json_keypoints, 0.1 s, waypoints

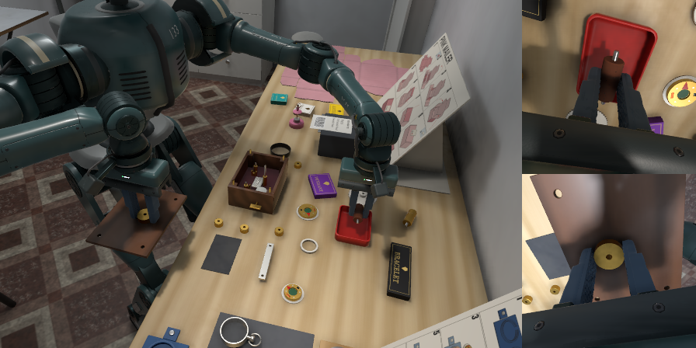R 319 -215 133, 0 -1 -100, -92 -40 0, 29. L 597 132 57, 1 0 -100, -91 -42 0, 19. Base. Camera 804 -472 646, -48 60 -63, 77 64 2
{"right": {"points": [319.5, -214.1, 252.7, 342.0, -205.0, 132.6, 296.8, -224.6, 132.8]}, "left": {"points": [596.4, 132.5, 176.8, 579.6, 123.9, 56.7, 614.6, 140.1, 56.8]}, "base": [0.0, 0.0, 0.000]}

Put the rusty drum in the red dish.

{"right": {"points": [319.2, -213.7, 253.1, 328.3, -210.4, 133.1, 309.9, -218.4, 133.1]}, "left": {"points": [598.4, 129.6, 166.4, 583.1, 122.3, 46.6, 611.5, 135.4, 46.2]}, "base": [-0.1, 0.5, 0.000]}
